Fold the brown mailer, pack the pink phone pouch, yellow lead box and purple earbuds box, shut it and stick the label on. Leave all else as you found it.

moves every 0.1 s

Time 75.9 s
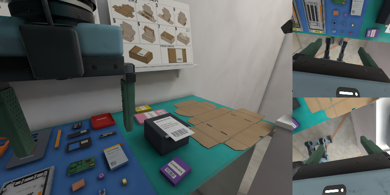C520 R595521315500600500592500538110e619490246 L479529283500600500592500538110e418504245 E478520

hold
R500498500 L500498500
R500494499e505500503 L500494499e501501503
R501489499e509497504 L500489499e502499505
R501485499e509491504 L501485499e503493504
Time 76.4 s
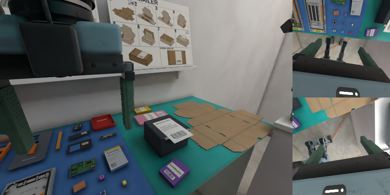C520 R594521316500600500592500538110e621492248 L478528283501600500592499538110e418508247 E478520

R500481499e507486503 L501481499e504488502
R500476499501500500500e505483503 L500476500501500500500e505484500
R500473500e503482503 L500473500e506481498
R500476500e502482503 L500476500e505480497
R500480500e502482502 L500480500e503480496
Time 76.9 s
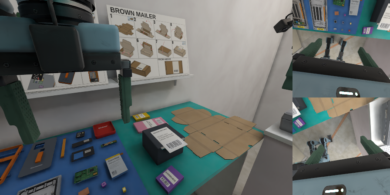C520 R593520319500600501592500538110e621496254 L477528287500600501592499538110e419511251 E478520

R500482500e502482501 L500482500e502481496
R500481500e502482501 L500481500e502480496
R500480500e501481501 L500480500e503479496
R500480500e501481501 L500481501e503480497
R500480501e501481501 L500480501e503480497
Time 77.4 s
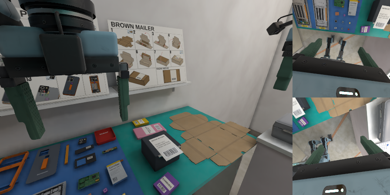C520 R591521323500600501592500538110e621497257 L475529290500600501592499538110e418512252 E478520

R500481501e501481501 L500480500e502479496
R500480500e501481501 L500480500e502479496
R500479500e500481501 L500479500e503479497
R500480500e500481501 L500480500e503480497
R500480500e500482501 L500480500e503480497
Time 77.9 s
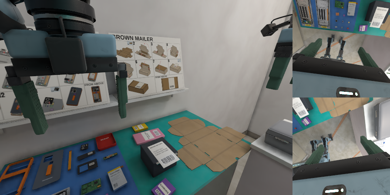C520 R590521326500600501592500538110e619498261 L474529293500600501592499538110e419512253 E478520

R500479500e500482501 L500479500e503479497
R500479500e500481501 L500479500e503479497
R500480500e500481501 L500481500e502480497
R500481501e500481501 L500481500e502480497
R500481501e500481501 L499480500e502480497
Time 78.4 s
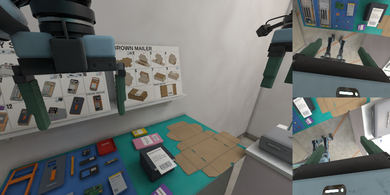C520 R589521328500600501592500538110e618499264 L473529296500600501592499538110e419512254 E478520

R500480500e501481501 L500480500e503480497
R499479500e501481501 L500480500e503480497
R499482500e501481501 L500482501e502480498
R500486501e503483501 L499486501e500482498
R500491501e503489502 L499492501499500500500e500488499
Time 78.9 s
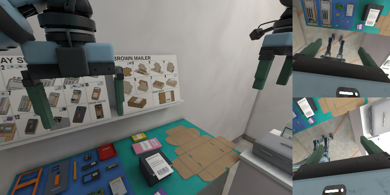C520 R588524332500600501592500538110e617501268 L471532300500600501592499538110e418513256 E478520

R499497501499500500500e501496503
R500500501 L500500501
hold
hold
R500499499
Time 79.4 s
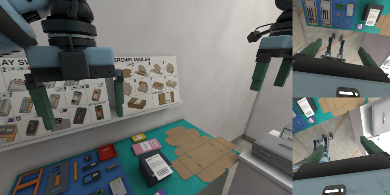C520 R587525333500600500592500538110e617501269 L471533300500600500592500538110e418513256 E478520

hold
E504512
E513539
E523571
E530593
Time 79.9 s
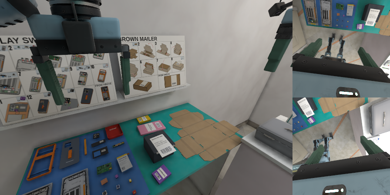C531 R594520328500600500595500533110e620497262 L476528302500600500595500533110e420508261 E481531

E531595
E525575
hold
hold
hold
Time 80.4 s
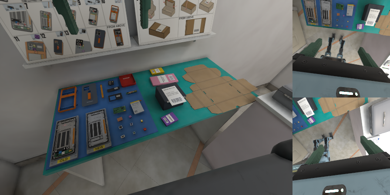C549 R604513320500600500597500523110e623490252 L484521307500600500597500523110e424501272 E487549

hold
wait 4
R501500500
R502500500501499501500
R504501499502497502500
R506502499502496502500e506504494
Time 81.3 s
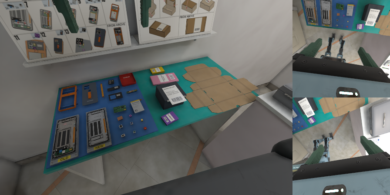C549 R605513320499600501597501524110e624491251 L484521307500600500597500522110e424501272 E487549

R508504499503495502500e506504493
R508504499503494503500e508507492
R509505498504493504500e510510492
R510506499505492504500e511511491
R511508499505491504500e512513491
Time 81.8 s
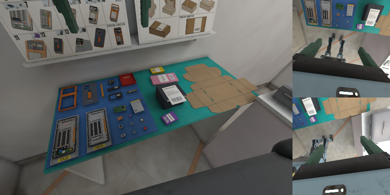C549 R609516319492599507593504536110e629495247 L484521307500600500597500522110e424501272 E487549

R510508500506490505500e513515491
R509510501507488505500e513518490
R509512501508486504500e513520491
R507512503509485505500e514522492
R504513504510484505500e513522493
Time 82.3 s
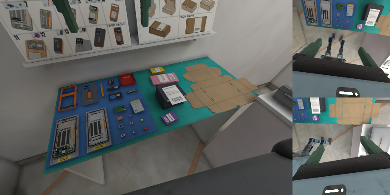C549 R614522320480596518581506558110e636505243 L484521307500600500597500522110e424501272 E487549

R502514506511483504500e513526495
R498515508512481504500e512528498
R494514510513480504500e511529500
R490513511514479503500e509529503
R486512513516478503500e507528507
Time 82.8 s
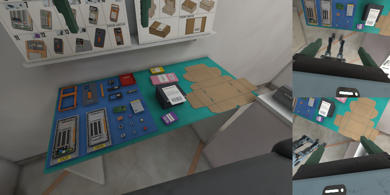C549 R612530324464589530555494583110e642520242 L484521307500600500597500522110e424501272 E487549

R480511514517477502500e506529509
R475509515518477501500e504528513
R471507516518477501500e502528515
R467507516517478501500e500526519
R463508516515480500500e497521521
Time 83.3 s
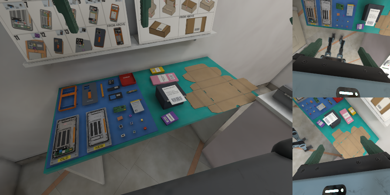C549 R598535333447576537516466593110e644535250 L484521307500600500597500523110e424501272 E487549

R460510515512482500500
R460515513507486500500e494515523
R461518510503490500500e493509521 Le499498499
R463521508499493500500e494505520
R465522505497496499500e493505520
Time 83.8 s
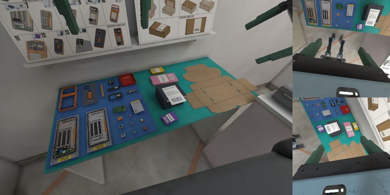C549 R577544340439572532494455589110e641543262 L484522307500600500597500523110e424501272 E487549

R467524503495498498500e493502518
R469524501494498497500e493500517
R470523500494498497500e492496518
R472522499495499497500e491497517
R474521497495499496500e492496515
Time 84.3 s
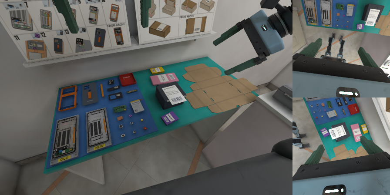C549 R560556340442578522488465593110e636542271 L484521307500600500597500522110e424501272 E487549

R475521495495498495500e492493515
R477520495496499494500e492493513
R480520494497499494500e492492513
R483518494497499494500e493490511
R486518494497499494500e493491510
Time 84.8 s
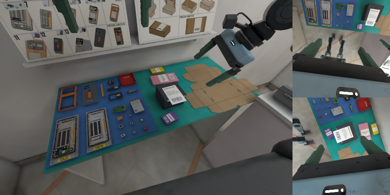C549 R548567337450585515483474595110e631538279 L484521307500600500597500522110e424501272 E487549

R488516495498500494500e492489509 Le499498499
R490516494498500494500e492489507
R492514494498500494500e493490507
R494512495499501494500e493488506
R496512495499501495500e494487504
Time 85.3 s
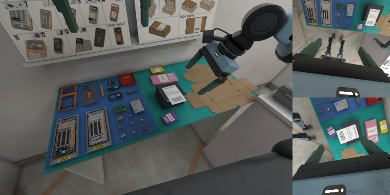C549 R543575334460591512481479596110e627532283 L484521307500600500597500522110e424501272 E487549

R498512495499500495500e494489504
R499510496499500495500e495493504
R500508497499501496500e495491503
R501508497500501496500e497491501
R501506497500501496500e498494501
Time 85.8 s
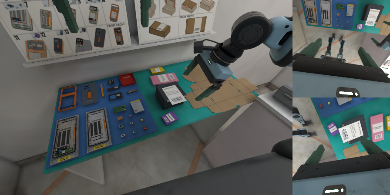C549 R543580332468594511480482596110e625527284 L484521307500600500597500522110e424501272 E487549

R501505498500501497500e496494502
R501504499500501498500
R501503499500500498500
R501503499
hold
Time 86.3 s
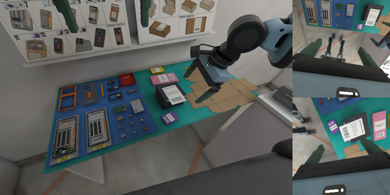C549 R543583331472595511480483596110e624525285 L484521307500600500597500522110e424501272 E487549

hold
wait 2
L502501500500500499500
L504501499500500497500
L507502498499499496500
L510502498498499495500
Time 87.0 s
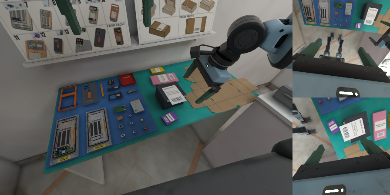C549 R543583331472595511480483596110e624525285 L485521307504600500597496523110e424501272 E487549

L514503497498499493500e499502501
L516503496498499491500e497501500
L518502495497498490500e496502500
L521502494496497488500e496503501
L524501493495497486500e495504501
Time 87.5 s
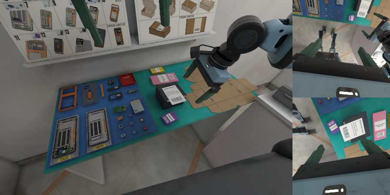C549 R543583332472595511480483596110e624525285 L495523304521598495594481527110e422503273 E487549

L525500491494497485500e495505501
L527497490493496484500e495505501
L528494489492494483500e495505502
L529491488490493482500e494506502
L530489487488493481500e494505501
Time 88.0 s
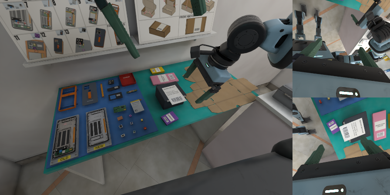C549 R543583331472595511480483596110e624525285 L510520299550585486582458540110e420505273 E487549

L530486487486492481500e494506501
L529482488484491480500e494506502
L527478490482490480500e493508502
L525475492480489480500e493507501
L523472494478489480500e493508501
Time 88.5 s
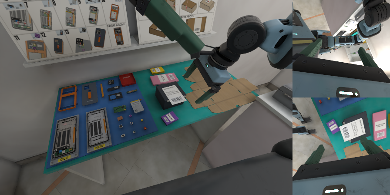C549 R543583331472595511480483596110e624525285 L525510293580555476555450567110e417508274 E487549

L520469498476488480500e492508501
L516469503474487480500e492507501
L513469508472486481500e491510501
L509471513469486482500e493510502
L506473519467486482500e493509501
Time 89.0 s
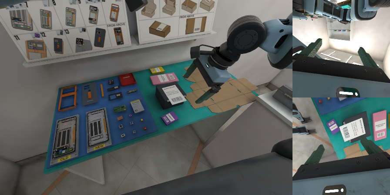C549 R543583331472595511480483596110e624525285 L534493296598510482520479596110e413512274 E487549

L503477524465485483500
L500483529463485485500
L496489533462485486500
L492497537461485486500
L490506540461484487500
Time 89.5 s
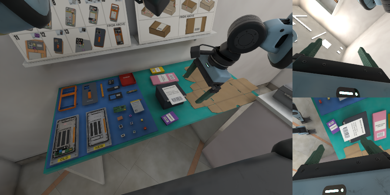C549 R543583331472595511480483596110e624525285 L532485312597480515495545589110e410517275 E487549

L488515540461484488500
L485523539461484490500e496508501
L482532537461483491500e495510501
L481540533462483492500e495507500
L479545528463482493500e496506500
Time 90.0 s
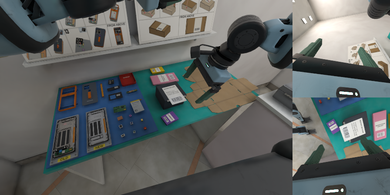C549 R543583331472595511480483596110e624525285 L524500332582489557490594532110e407522275 E487549

L478550523464482495500e495508500
L477555516465482497500
L475556510467482498500
L474556503469482499500
L473555497470482501500
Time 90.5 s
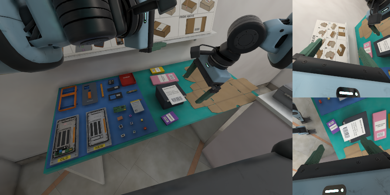C549 R543583331472595511480483596110e624525285 L510529339558528576498594467110e405526275 E487549

L473553492472483502500
L473551487474484503500
L473547483476484504500
L474542480478485505500e498505500
L475538479480486506500e499507501
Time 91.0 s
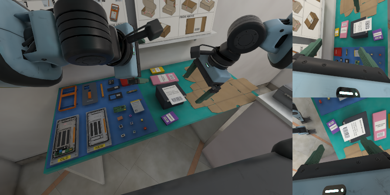C549 R543583331472595511480483596110e624525285 L495556332533566568510569428110e402529275 E487549

L476534478482487507500e499507501
L476530478484488507500
L478524479486490506500
L480520480487491506500
L483517481489492506500
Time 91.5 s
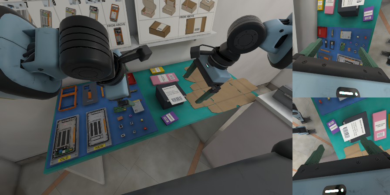C549 R543583331472595511480483596110e624525285 L483571320512586551520548415110e401532275 E487549

L486513483491494506500
L487510486492495505500e501505501
L489508489494495504500
L492506492496497503500
L495503495497498502500
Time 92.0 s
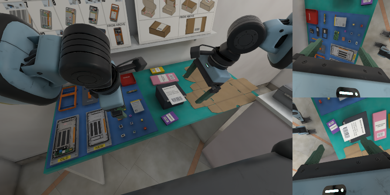C549 R543583331472595511480483596110e624525285 L477576312500592540525538411110e401533275 E487549

L498502497
hold
hold
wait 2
B501497500
B501494501
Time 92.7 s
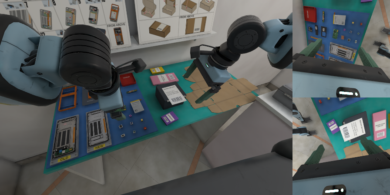C549 R543583331472595511480483596110e624525285 L476577312499592538526537411110e401533275 E487549

B502491502
B503488502
B504484502
B504482502
B505479503
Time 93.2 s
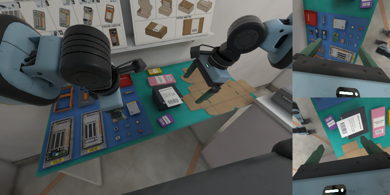C549 R543583331472595511480483596110e624525285 L476577312499592538526537411110e401533275 E487549

B505476503
B506474504
B507472504
B507469504
B507467504
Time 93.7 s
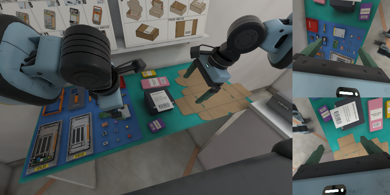C549 R543583331472595511480483596110e624525285 L476577312499592538526537411110e401533275 E487549

B508466505
B508464505
B509463505
B509462506
B509462506
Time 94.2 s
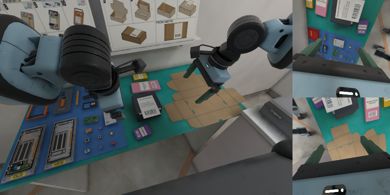C549 R543583331472595511480483596110e624525285 L476577312499592538526537411110e401533275 E487549

B509461506
B509461505
B509461505
B509461505
B509461506
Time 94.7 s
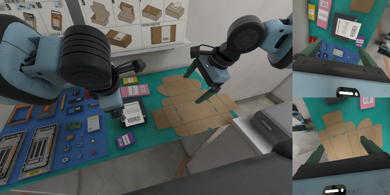C549 R543583331472595511480483596110e624525285 L476577312499592538526537411110e401533275 E487549

B509462506
B508464505
R500500500 B508466504
B508467505
B507469505
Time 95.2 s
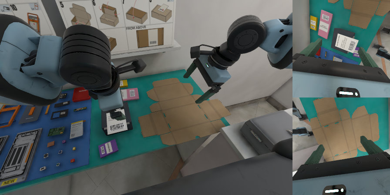C549 R543583331472595511480483596110e624525285 L476577312499592538526537411110e401533275 E487549

B507471504
B506473503
B506475503
B505478503
B504481503
